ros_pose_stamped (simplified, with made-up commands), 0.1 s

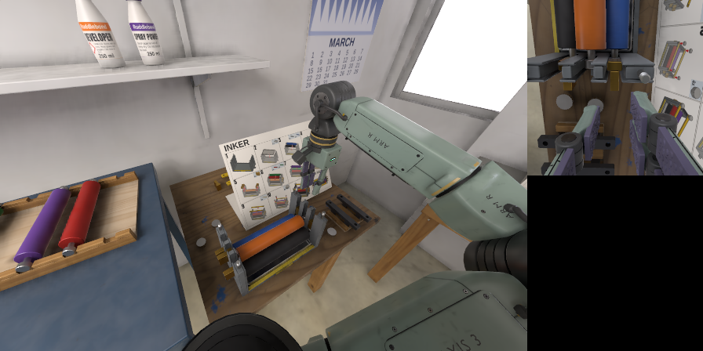R 573 -265 996, 1 0 -100, 96 28 1, 27. Base. Head -15 39. Camera 238 -23 1355, 74 -21 -64, -27 -96 0
pose: {position: {x: 0.5734, y: -0.2649, z: 0.9965}, orientation: {x: 0.600, y: 0.800, z: 0.001, w: 0.004}}
gripper: {position: 0.0265}
base: {forward: 0.0000, left: 0.0000, turn_left: 0.000}
head: {pan: -0.270, tilt: 0.689}

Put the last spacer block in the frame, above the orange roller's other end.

pose: {position: {x: 0.5757, y: -0.2531, z: 1.0225}, orientation: {x: 0.614, y: 0.789, z: -0.001, w: 0.000}}
